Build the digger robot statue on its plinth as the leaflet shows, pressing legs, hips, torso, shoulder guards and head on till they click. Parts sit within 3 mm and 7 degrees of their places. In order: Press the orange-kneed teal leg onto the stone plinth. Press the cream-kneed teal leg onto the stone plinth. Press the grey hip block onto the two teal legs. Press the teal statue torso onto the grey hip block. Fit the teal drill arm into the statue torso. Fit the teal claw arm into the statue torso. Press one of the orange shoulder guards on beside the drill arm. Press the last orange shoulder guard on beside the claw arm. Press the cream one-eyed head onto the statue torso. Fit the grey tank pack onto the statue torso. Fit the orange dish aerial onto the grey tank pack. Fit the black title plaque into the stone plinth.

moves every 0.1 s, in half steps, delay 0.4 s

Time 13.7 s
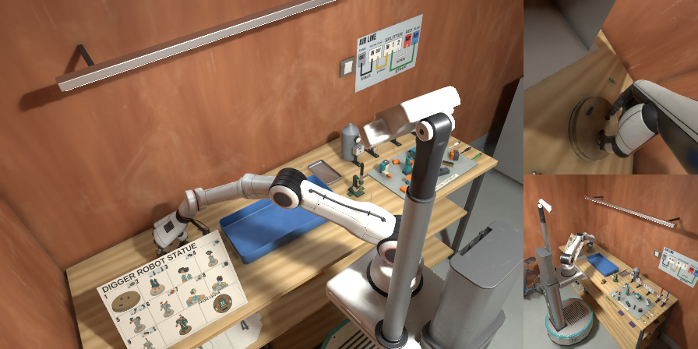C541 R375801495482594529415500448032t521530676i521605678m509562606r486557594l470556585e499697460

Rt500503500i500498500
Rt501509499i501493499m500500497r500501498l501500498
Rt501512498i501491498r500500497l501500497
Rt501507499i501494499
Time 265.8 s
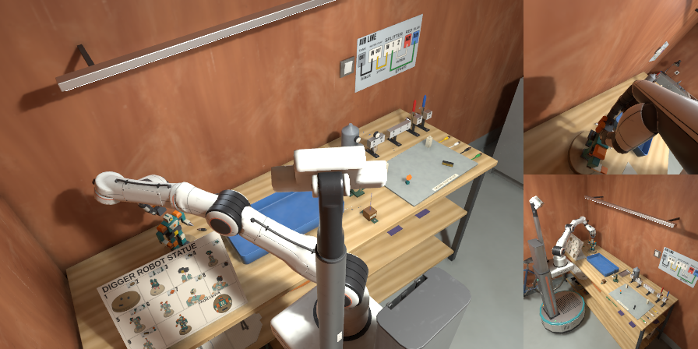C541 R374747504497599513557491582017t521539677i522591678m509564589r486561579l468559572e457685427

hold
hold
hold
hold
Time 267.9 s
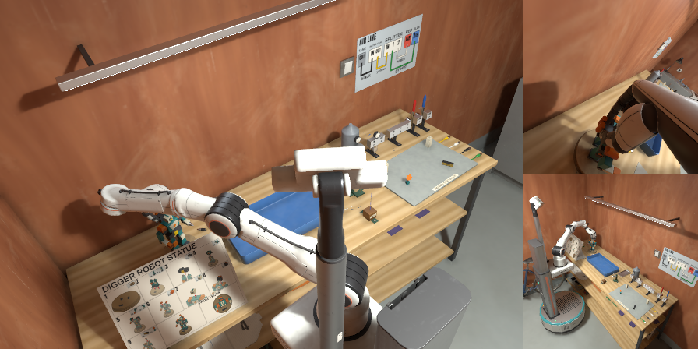C541 R373758505495599515557490581017t521539677i522591678m509564589r486561579l468559572e457686427

R504508500t502518496
R504508500
R504508500
R504508498
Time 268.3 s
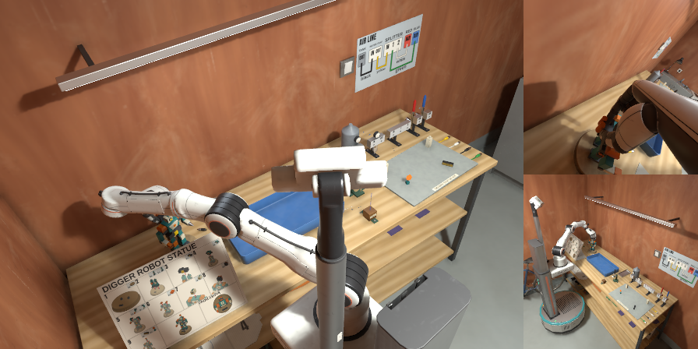C541 R373760505495599516557490581017t521539677i522591678m509564589r486561579l468559572e457686427

R504506498
hold
hold
Rt501509498i501491498
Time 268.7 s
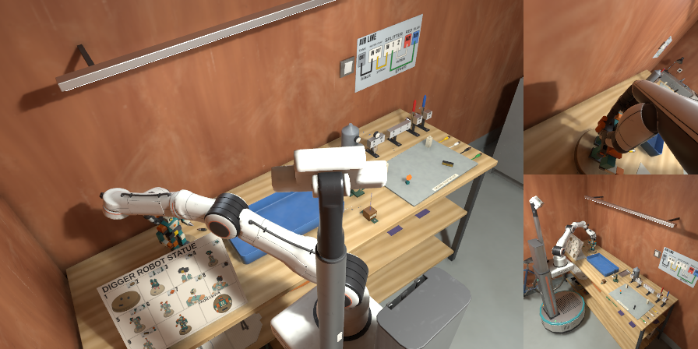C541 R373762505495599516557490581017t521539677i522591678m509564589r486561579l468559572e457686427

R502498500t499500500i500499500
Rt500499500i500501500
R504498498t500498500i500501500
Rt500498500i500501500
Rt500497500i500502500
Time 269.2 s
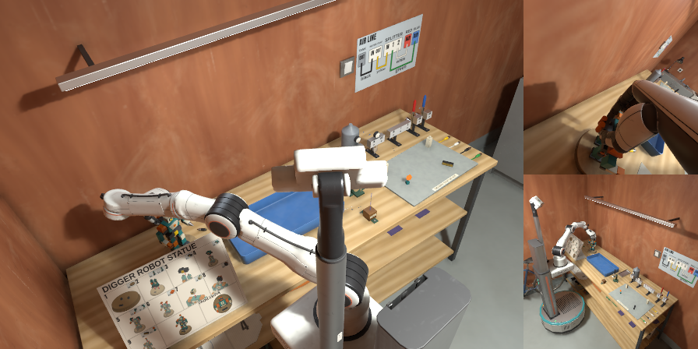C541 R373763505495599516557490581017t522539677i522591678m509564589r486561579l468559572e457686427

Rt500493500i500509499m500498504r500498505l501498505
Rt500495500m500496506
Rm500498510r500497509l501498508
R504494500i500501500m499500509
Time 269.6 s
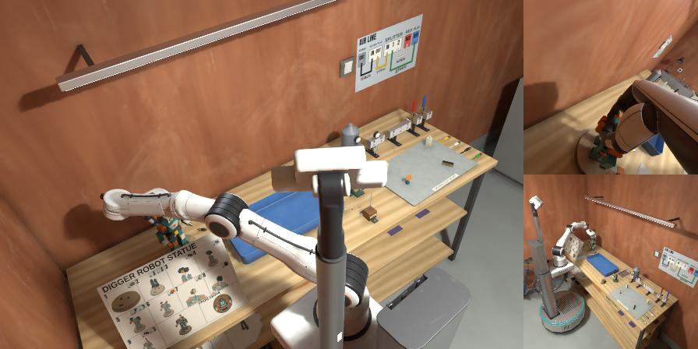C541 R373763505495599516557490581021t521537677i522593679m509564589r486561579l468559572e457686427

R504484500m499502508r500500505l500500504
R504468500t500504500i500498500m500501505r500500505l501499504
R506448502i500499500
R516434503500502500500t500509499i500493499m500500499r500499500l501500500
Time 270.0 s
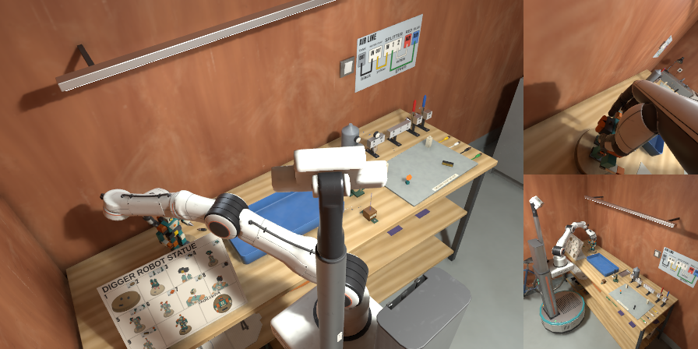C541 R373763505495599516557490581029t521531677i522602678m509560597r486558586l469557578e457686427

R545428510500504502500t500501500i499497500m500500501r500500501l500500501
R577430518500508502500t500505499i500495499m500501500r500500499l501500500
R605442524500510502500t500497500i500500501m500501502r500500501l500500501
R620454527500510502500
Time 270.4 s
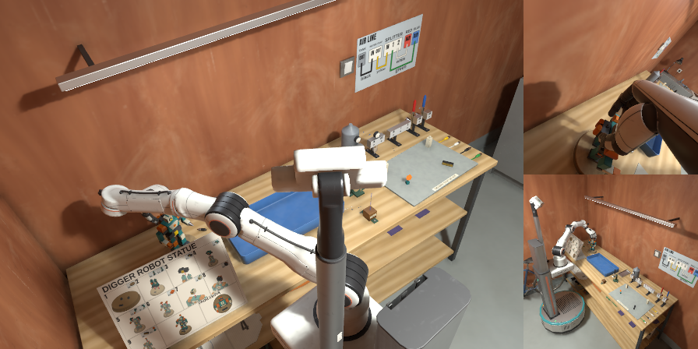C541 R373757505495599516557490581026t521534677i522601678m509561605r486557593l470556584e458685427

R626464529498512500500
R628470529500512500500
R626478529500512500500
R628480529500512500500
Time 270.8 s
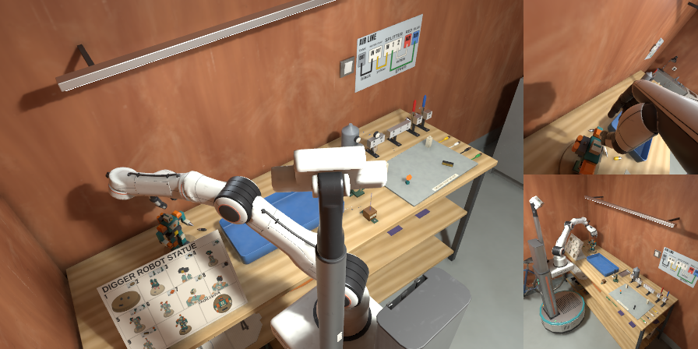C541 R388742509494598517561491578020t522538676i522597678m509562605r486557593l470556584e469669426

R630482531500512500500
R630486531500514500500
R628490529500514498500
R628492529500512498500
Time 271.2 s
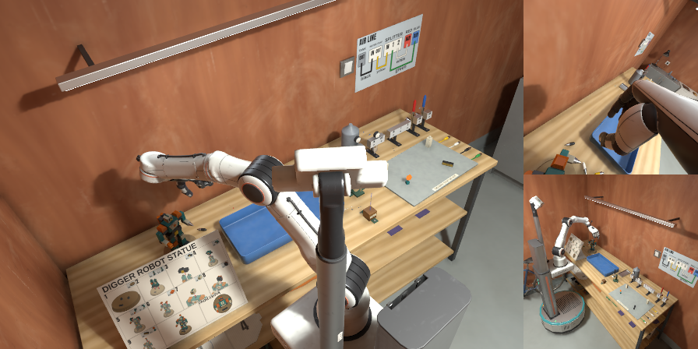C541 R415736515493598517567492574024t521535676i522598679m509562606r486557593l469556584e487653424

R628494531500512500500
R630496531500512500500
R630496531502512500500
R630498529502514500500
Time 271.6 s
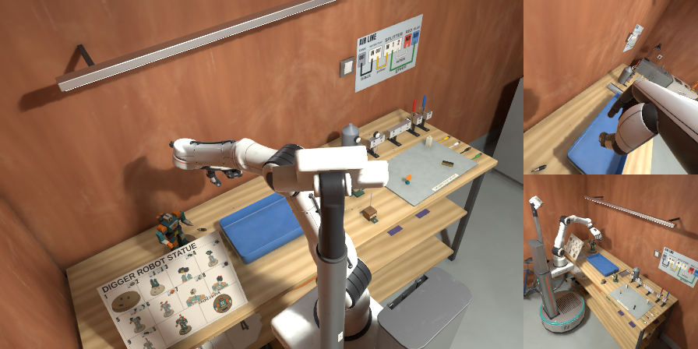C541 R443733521493598517574493567024t521535676i522598679m509562606r486557594l469556585e503645421

R628500529502514500500
R628504531502512500500
R628506531502512500500
R628506531502512500500
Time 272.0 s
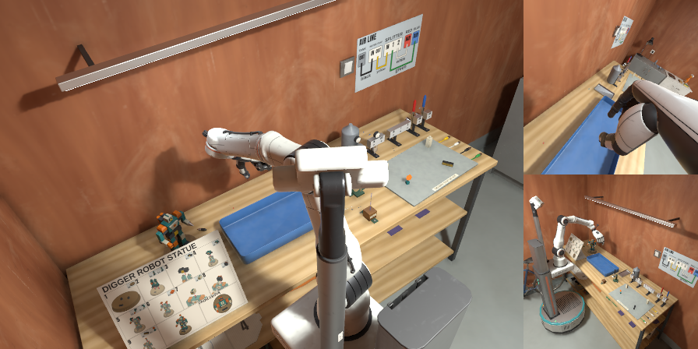C541 R470733528493598518579495561024t521535676i522598679m509562606r486557594l469556585e515641416

R628508529502512498500
R628508529502514498500
R628512531502514500500
R626514531504512500500
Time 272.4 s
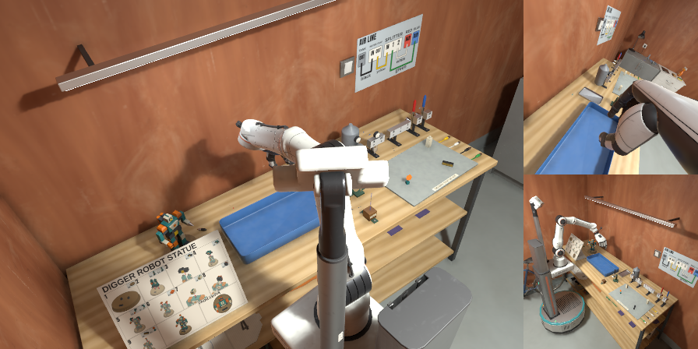C541 R498734534492598519584496554024t521535676i522598679m509562606r486557594l469556585e522639413

R626516531504512500500
R628520529502512498500
R628522529502512498500
R626524529504514500500
